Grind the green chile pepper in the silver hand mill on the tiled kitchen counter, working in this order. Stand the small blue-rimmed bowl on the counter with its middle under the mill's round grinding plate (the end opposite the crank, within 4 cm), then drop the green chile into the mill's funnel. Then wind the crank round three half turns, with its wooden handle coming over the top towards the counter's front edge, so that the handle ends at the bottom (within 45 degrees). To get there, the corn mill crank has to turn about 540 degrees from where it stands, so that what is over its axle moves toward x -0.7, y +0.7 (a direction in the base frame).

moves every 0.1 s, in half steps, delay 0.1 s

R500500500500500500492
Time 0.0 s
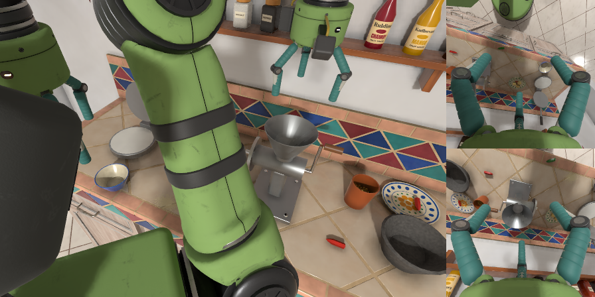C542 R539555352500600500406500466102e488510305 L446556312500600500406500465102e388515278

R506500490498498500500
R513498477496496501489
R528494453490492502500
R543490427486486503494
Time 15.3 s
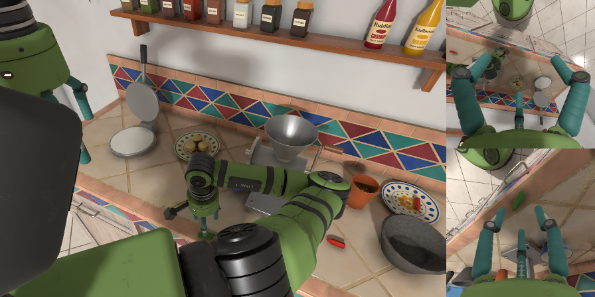C542 R490661344501600501414500551056e558606329 L446556312500600500406500465102e388515278

hold
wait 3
R500512500
R500524500
R500540498498498500500
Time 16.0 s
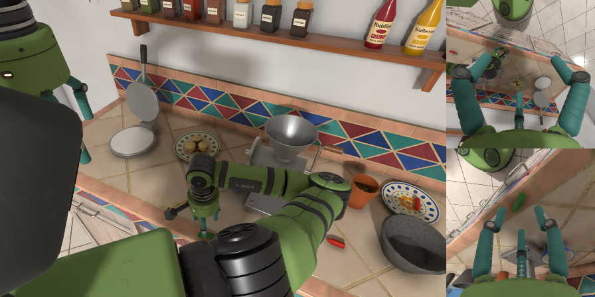C542 R490661344500600501414500551056e558607328 L446556312500600500406500465102e388515277

R500550498
R500556500
R500558500
R502552500
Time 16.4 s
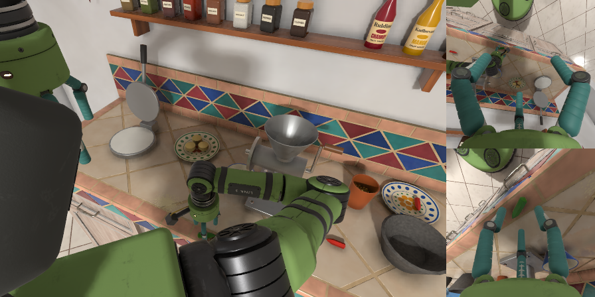C542 R490669344500600500414500551056e557610327 L446556312500600500406500465102e388515277

R500542500
R500526500
hold
hold
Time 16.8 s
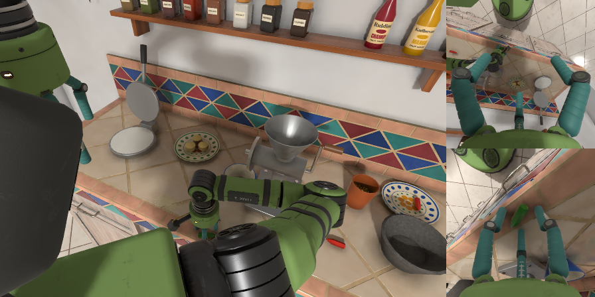C542 R490675344500600500414500550056e557611326 L446556312500600500406500465102e388515277

R500502500500500500464
hold
hold
hold
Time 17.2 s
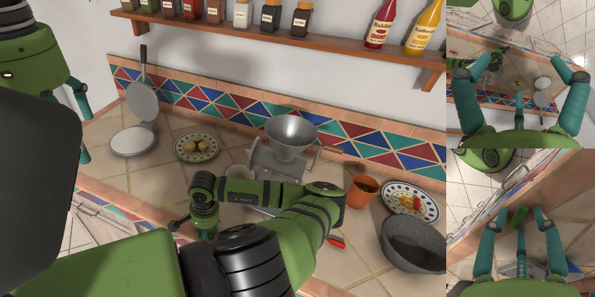C542 R490676344500600500414500550032e557611326 L446556312500600500406500465102e388515277

hold
R500498498500500500494
hold
hold
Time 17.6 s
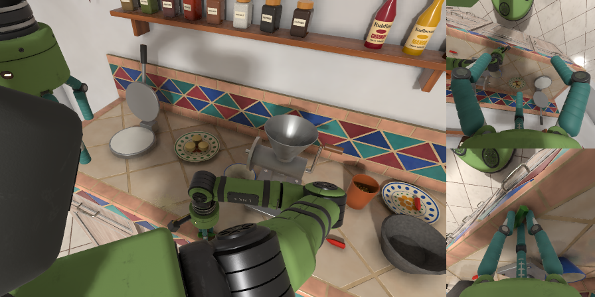C542 R490676344500600500414500550022e557611326 L446556312500600500406500465102e388515278

R500498500
R500488502
R500474502
R500452502
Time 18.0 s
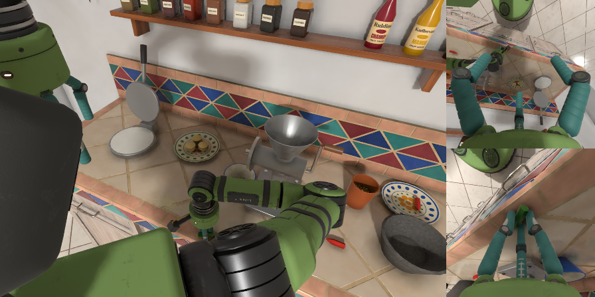C542 R490674344500600500414500550022e557611327 L446556312500600500406500465102e388515278

R500438500
R500438500
R502450500
R502470500
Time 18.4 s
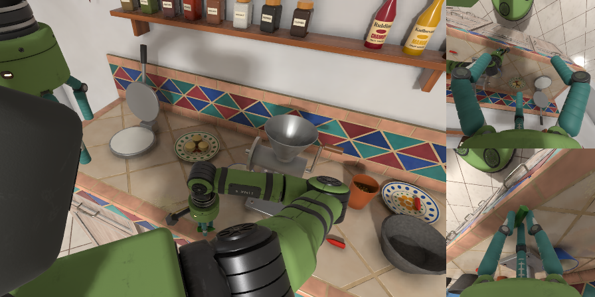C542 R490664344500600500414500550022e558608328 L446556312500600500406500465102e388515278

R500484500
hold
hold
hold
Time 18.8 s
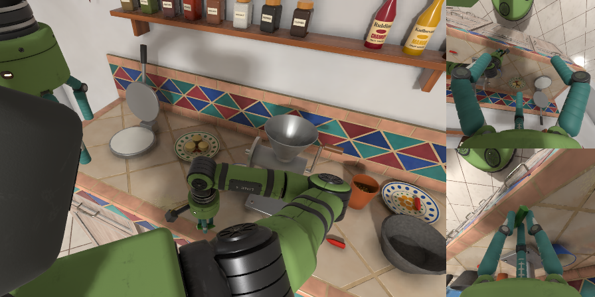C542 R490663344500600500414500550022e558607328 L446556312500600500406500465102e388515278

R502494502500504502500
R505484503502512502500
R512470508503522503500
R517456511503532505500
R522444516506540507500
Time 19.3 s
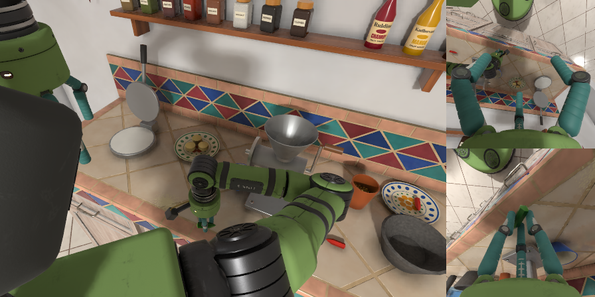C542 R491660344499600501417499556022e560605328 L446556312500600500406500465102e388515278

R522438517506546507500
R525434519506548507500
R525434519506550509500
R525432519506550509500
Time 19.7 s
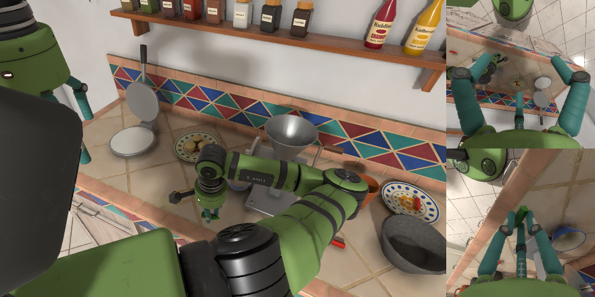C542 R494651347496600505434494575022e565598325 L446556312500600500406500465102e388515278

R524432517506550509500
R524432517504550507500
R527432519504550507500
R527432519506550507500
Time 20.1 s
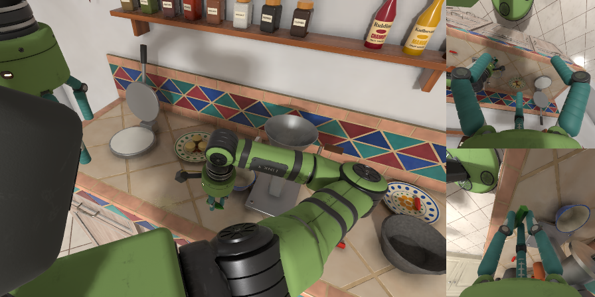C542 R498640350493599510457488590022e569592323 L446556312500600500406500465102e388515278

R527432519506550509500
R525432519506550509500
R527432519506550509500
R525432519506550509500
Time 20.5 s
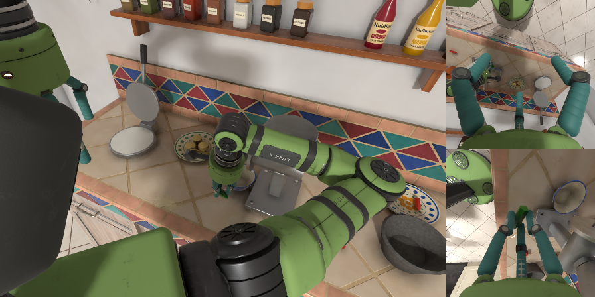C542 R502629353492599515484484597022e572586320 L446556312500600500406500465102e388515278

R527432519506550507500
R527432519506550507500
R527434519506550507500
R527434519506550509500
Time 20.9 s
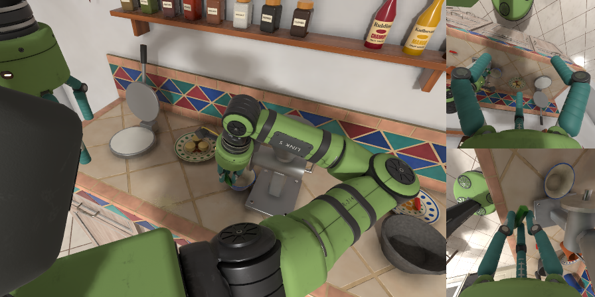C542 R507618356492598521511480597022e573582319 L446556312500600500406500465102e388515278

R527432520506550509500
R527432520506550509500
R529434520506550507500
R531440520506550507500
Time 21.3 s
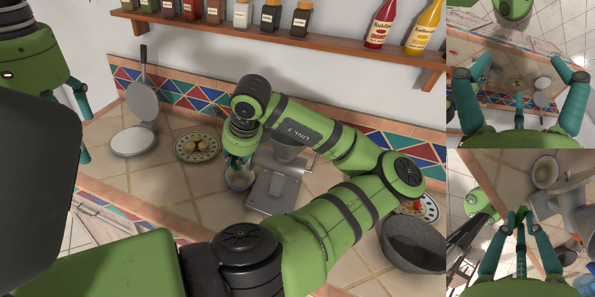C542 R511608359494596526538478590022e573580319 L446556312500600500406500465102e388515278

R535444521506550507500
R540450522506552509500
R542454523506552509500
R547460524506550509500
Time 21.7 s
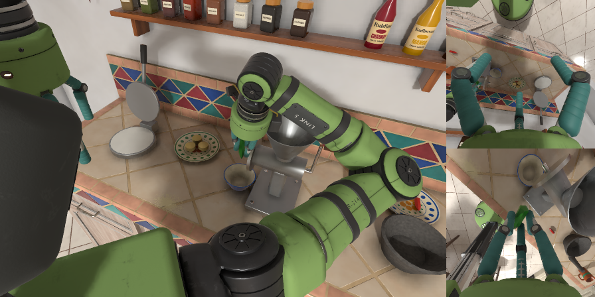C542 R517599362498595530563478575022e573579319 L446556312500600500406500465102e388515277

R549466526506550507500
R553474525506550507500
R557480526506550507500
R562486527506550507500
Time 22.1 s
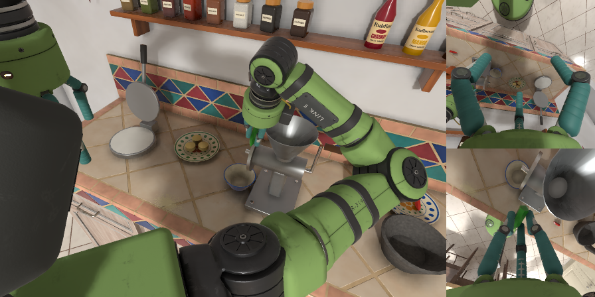C542 R525593366503594533583480551022e574578317 L446556312500600500406500465102e388515277

R563490527506550509500
R566494528506550509500
R568498530506550509500
R566502530506550507500
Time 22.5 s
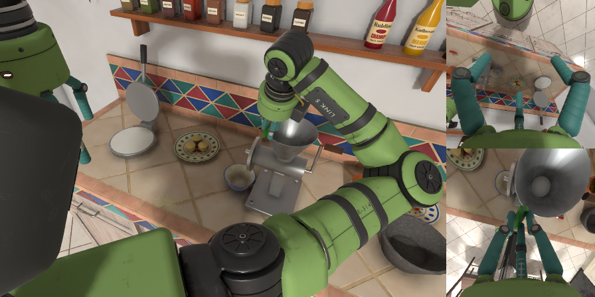C542 R534592370507594534594482529022e577575312 L446556312500600500406500465102e388515277

R562508529506550507500
R554518529505542505500
R547530528505532505500
R538548530505520503500
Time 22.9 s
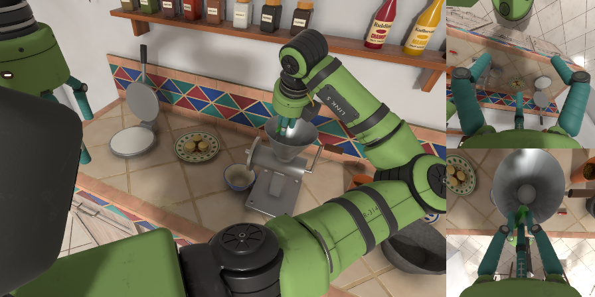C542 R544594375512593534599486504022e578574309 L446556312500600500406500465102e388515277

R530562532502510502500
R522576532
R516578533
R513570528
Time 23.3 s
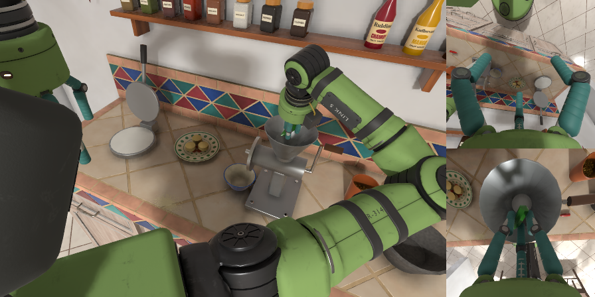C542 R549603380514593535599487498022e580572306 L446556312500600500406500465102e388515277

R509556523
R505536513
R501518506
hold
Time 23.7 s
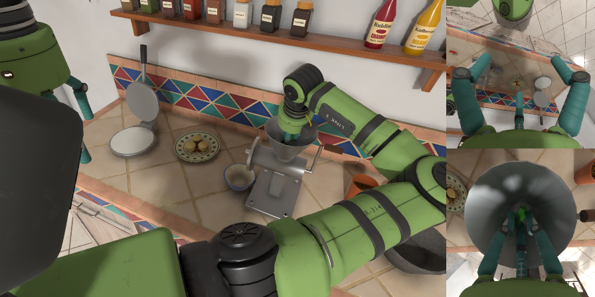C542 R550612383514593535599486498022e580572305 L446556312500600500406500465102e388515277

hold
hold
R500500500500500500516
hold
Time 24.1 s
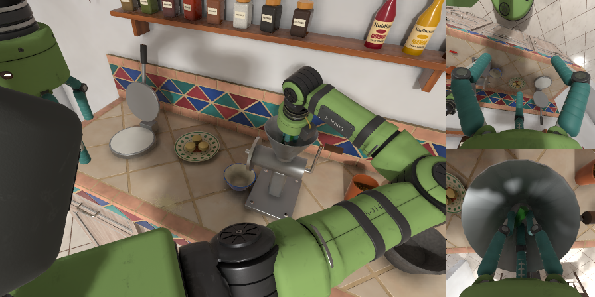C542 R550612383514593535599486498022e580572305 L446556312500600500406500465102e388515278

hold
hold
R500498498
R499488496
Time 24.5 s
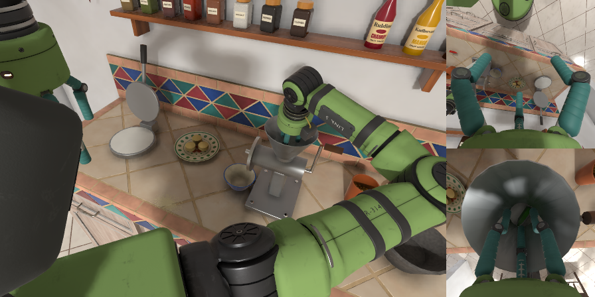C542 R550612383514593535599486498038e580572305 L446556312500600500406500465102e388515278

R496474491
R492454483
R490436476
R489424472
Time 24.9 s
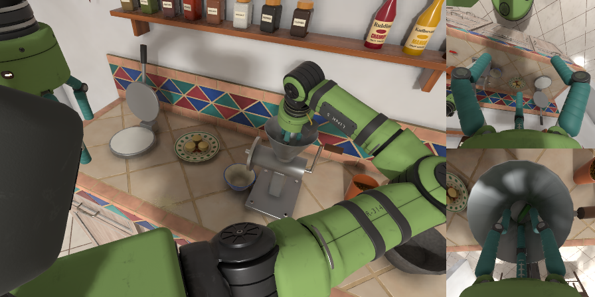C542 R549607381513593535599487498038e580572305 L446556312500600500406500465102e388515278

R489422470
R490436474
R494452481
R495472489
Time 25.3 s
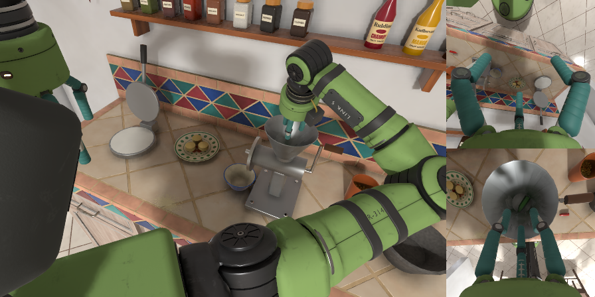C542 R548596377513593535599487498038e579572307 L446556312500600500406500465102e388515278

hold
hold
hold
hold
R513498495502504502500
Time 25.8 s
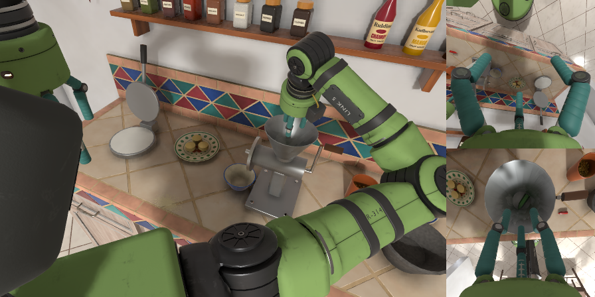C542 R547594376513593535599487498038e579573308 L446556312500600500406500465102e388515278

R528498487507508505503
R553496473512514509500e527450402
R576492462516518515503
R598490451520522518500
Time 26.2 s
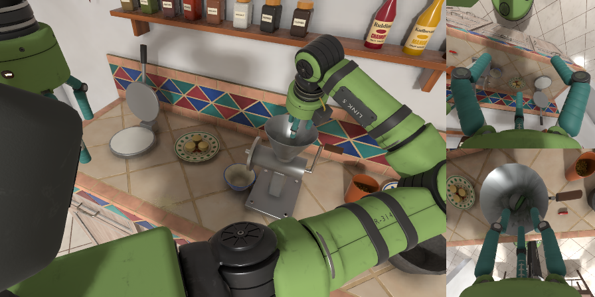C542 R555593372512591540599492490043e582567296 L446556313500600500406500465102e388515278

R612492444523526519503
R616500443525528521500
R613510446525530521500
R602532460523528521500
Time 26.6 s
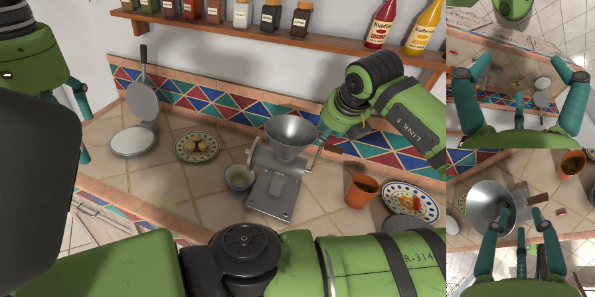C542 R571593365509587549597503477046e583562271 L446556312500600500406500465102e388515278

R587552478520524518500e494532419
R562568504513518511500
R538572524508510506503
R516566535502504502500
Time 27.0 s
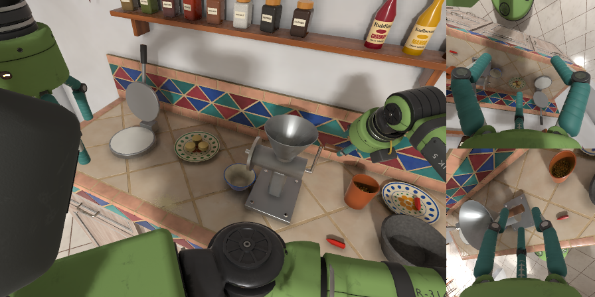C542 R583603364508583556593514467049e583566262 L446556312500600500406500465102e388515278

R506558537
R503546532
R503538524
R502524516
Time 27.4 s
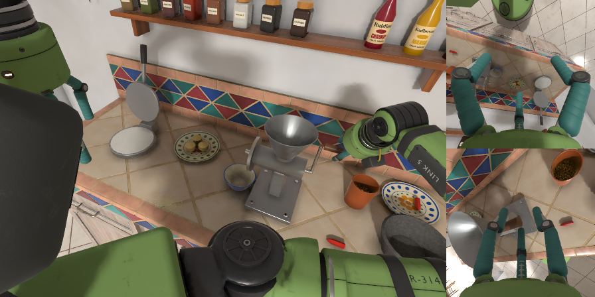C542 R584610368508583556593514466049e584567267 L446556312500600500406500465102e388515277

R502512508
hold
R500502500500500500470
hold
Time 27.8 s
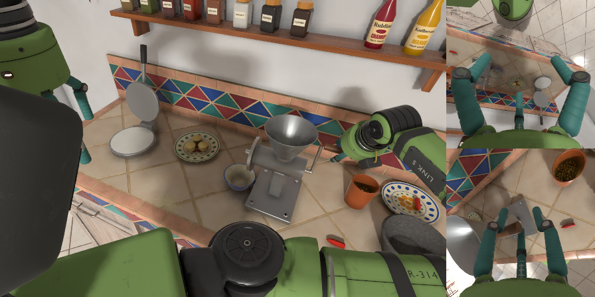C542 R584612369508583556593514466049e584567268 L446556312500600500406500465102e388515277

R500500500
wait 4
R502498500500500500506
hold
hold
hold
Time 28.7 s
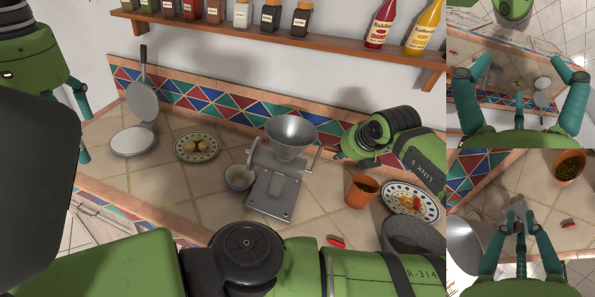C542 R584612369508583556593514466024e584567268 L446556312500600500406500465102e388515278

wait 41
R492500483500500498500
R484504465498502498500
R471514435495504497500
R459528409491504498500e484494432
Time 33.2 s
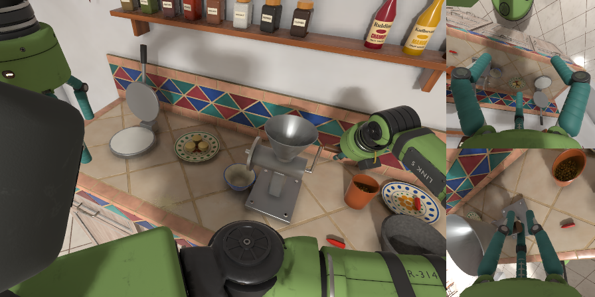C542 R582612366510582556593513466024e583566264 L446556313500600500406500465102e388515278

R454548398489504498500
R453564402489502498500
R459578417492502500500
R464590430492502500500
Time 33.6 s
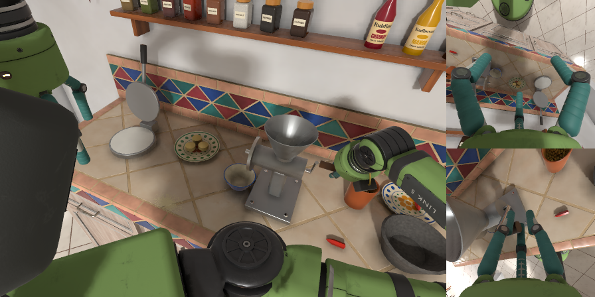C542 R576620351512584552593509463024e580566252 L446556312500600500406500465102e388515278

R470600447
R473608463e500526492
R482614484e510540508
R488618503500498502500
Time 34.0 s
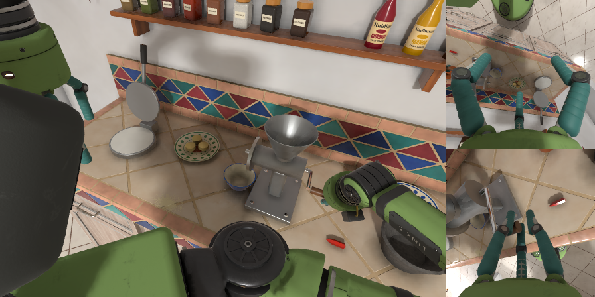C542 R573634344513585551592508462024e579569249 L446556312500600500406500465102e388515278

R497618523501496504500
R505616540503496503500
R513606559503496503500
R521596573505494503500
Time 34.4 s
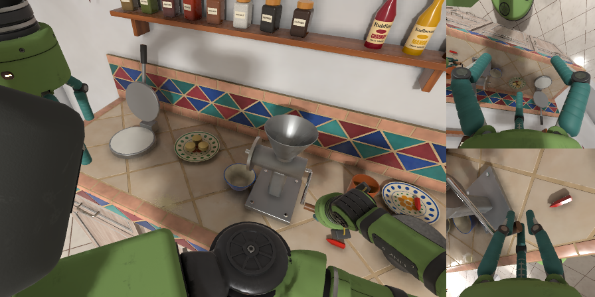C542 R574653347512584553592510463024e582577257 L447556312500600500406500465102e388514277

R528580586507494505500
R532566597507494505500
R539546608508494506500
R543526615509494504500
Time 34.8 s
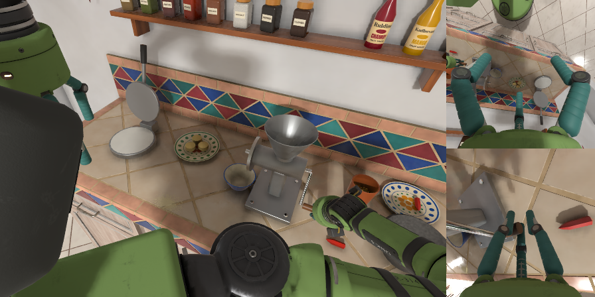C542 R579665359507583555593514466024e585582271 L447556312500600500406500465102e388514277

R544502619509494504500
R546480621509494504500
R543454615509496504500e492490584
R539434608509496504500e492496563
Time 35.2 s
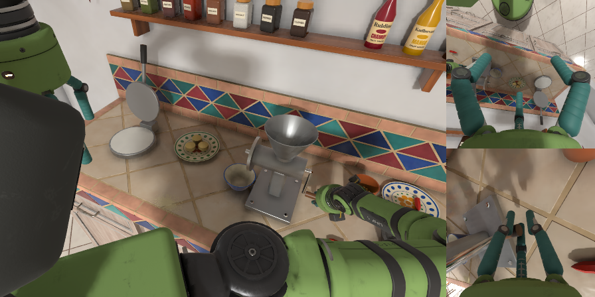C542 R586668376504581559594517470024e585580287 L447556313500600500406500465102e388515277

R534416595507496505500e493502543
R529402582507496505500
R521388567
R513380550
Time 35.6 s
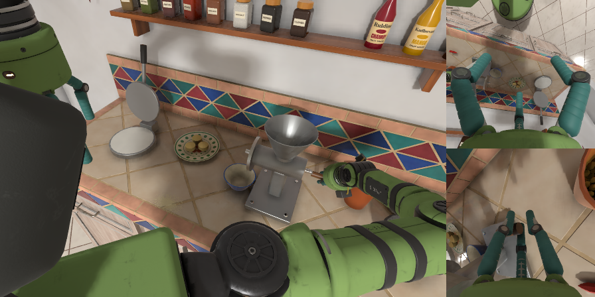C542 R593656390501579562594520472024e584580293 L447556312500600500406500465102e388515277

R505374532
R499370513
R488370492500500500500e505494468
R482372473498502498500e506500462
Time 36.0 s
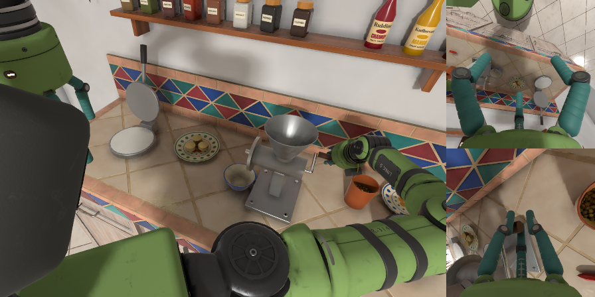C542 R595638394501578562594520473024e584579290 L447556312500600500406500465102e388515277

R473380455495504497500e507496451
R465390438495504497500e506496445
R460404423493504495500e505494439
R453420410493504495500
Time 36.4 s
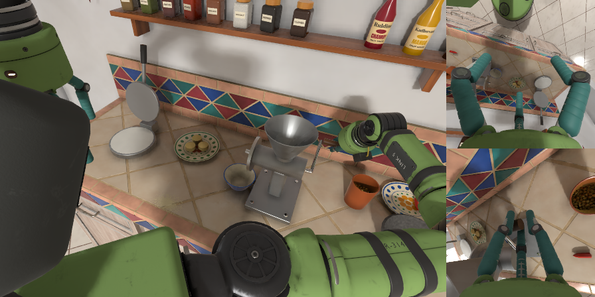C542 R592621388504579561594518470024e585578282 L447556313500600500406500465102e388515278

R448440397491504496500
R444462390489504496500
R443488384485504495500
R443512384483504496490e492498420
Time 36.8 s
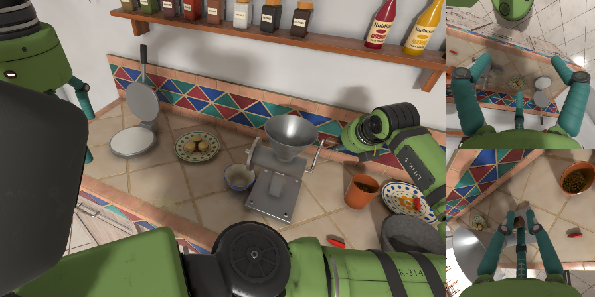C542 R585610373508580559593515467025e585578269 L447556312500600500406500465102e388515278

R446536389483504498500e488502419
R450554399485504499500e482508420 Le498502500
R454574408486502501500e479508427 Le500500500
R459586419487502499505e479512433
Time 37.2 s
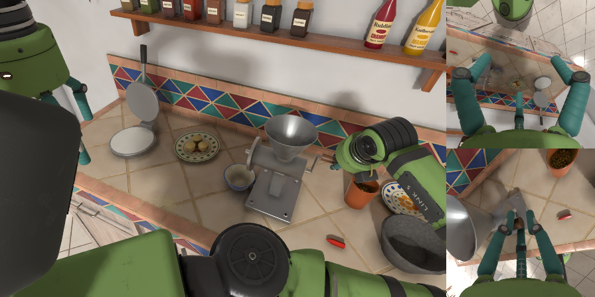C542 R577614356512583554593511464024e582579256 L446556312500600500406500465102e388515278

R464600432
R472608449
R480616466
R488620482e494528491
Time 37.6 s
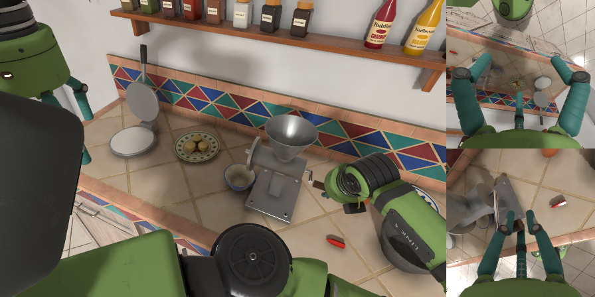C542 R572629346513585551592508463024e579581248 L446556312500600500406500465102e388515278

R496622501500500502500e500536510
R504620520e508542527
R513616538503498503500e512544542
R521608555503496503500
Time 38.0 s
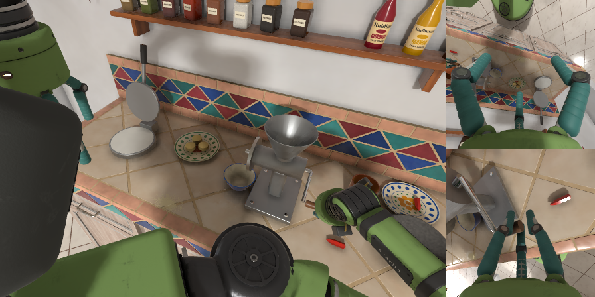C542 R572648346512585552592510463024e579587250 L446556312500600500406500465102e388515278

R527596572505496503500
R534582585505496503500
R538562594507496503500
R541544597507496505500
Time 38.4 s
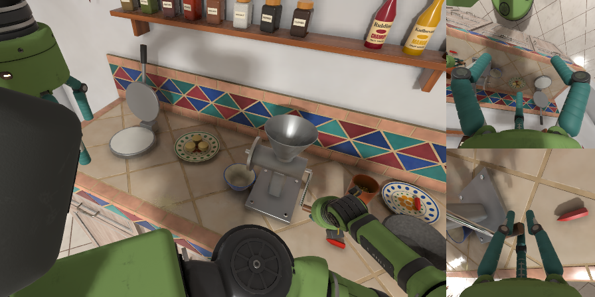C542 R577665358509583555593513466024e582592262 L446556312500600500406500465102e388515278

R537524590507496505500
R532508577507496503500
R520498553
hold
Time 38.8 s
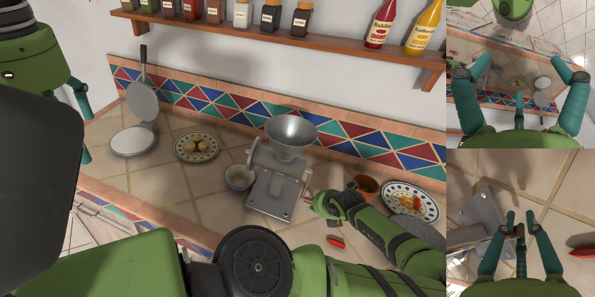C542 R582669369506582557594516468024e584592274 L447556313500600500406500465102e388515278

R503490512
hold
hold
hold
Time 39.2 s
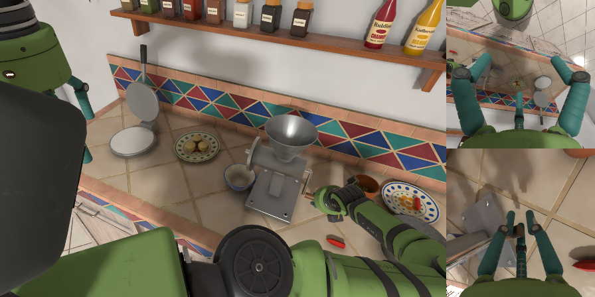C542 R583669371506581558594516469023e584592275 L447556312500600500406500465102e388515278

R498498498500500500500
hold
hold
hold
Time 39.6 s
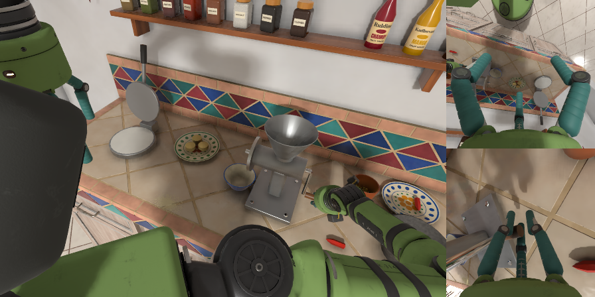C542 R583669371506581558594516469023e584592275 L447556312500600500406500465102e388515278

R498498498500500500500
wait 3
R498498498500500500525
hold
R500500498
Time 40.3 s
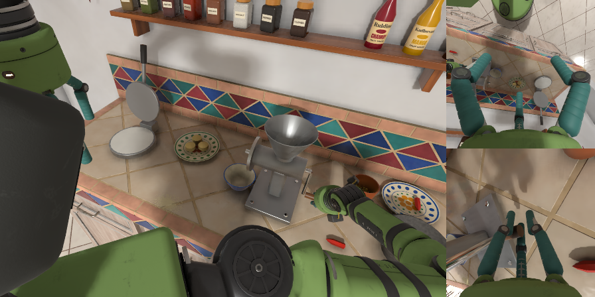C542 R583669371506581559594516469034e584592275 L446556312500600500406500465102e388515278

hold
R503498497
R500484490
R498464480500500502500
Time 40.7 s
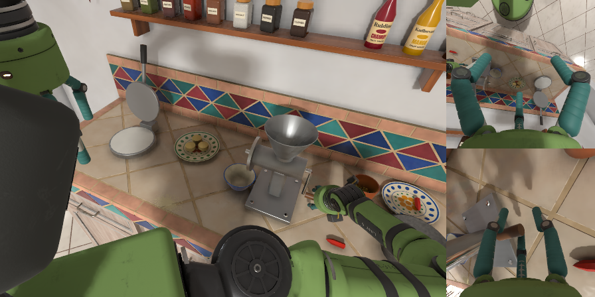C542 R583669371506581558594516469048e584591275 L446556312500600500406500465102e388515278

R495440462
R498422445
R504408429
R510400420e483464397
